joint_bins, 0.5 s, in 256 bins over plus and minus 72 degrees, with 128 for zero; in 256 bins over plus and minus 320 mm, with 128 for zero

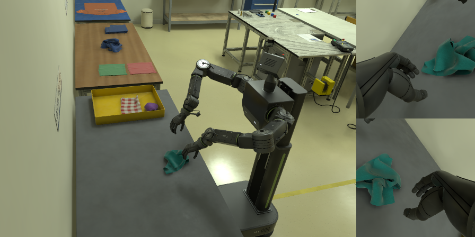R joints 105 44 -120 111 55 -43 65, 542 -122 138, 3 1 -100, 93 37 4, 36, tips 13 15 105, 18 63 105, 4 63 105, -11 64 102, -24 65 92. L joints 106 42 -123 111 54 -43 68, 543 119 137, 4 -1 -100, -93 37 -4, 36, tips 12 -15 105, 18 -64 105, 3 -64 105, -11 -64 102, -23 -66 92. Torso joints 715. Base. Camera 1027 1279 1236, -27 -78 -56, -96 28 6

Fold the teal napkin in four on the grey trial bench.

125 122 121 114 148 152 89 124 128 127 128 128 128 128 128 128 128 128 128 128 128 129 128 114 118 136 131 97 105 165 106 128 127 128 128 128 128 128 128 128 128 128 128 128 128 128 128 128 128 128
